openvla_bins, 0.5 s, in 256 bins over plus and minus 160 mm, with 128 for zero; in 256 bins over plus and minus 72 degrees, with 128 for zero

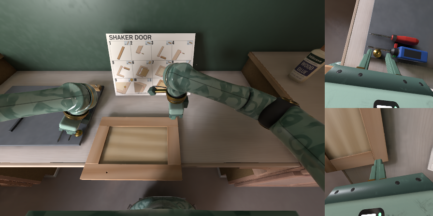R 46 35 518, -1 60 80, 0 -80 60, 0. L -351 71 479, -56 49 67, 1 -80 60, 40. Base. Head 0 53. Camera 1270, 0 -60 -80

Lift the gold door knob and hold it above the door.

128 128 128 128 128 128 0 127 131 131 128 127 128 93 128 128 128 128 128
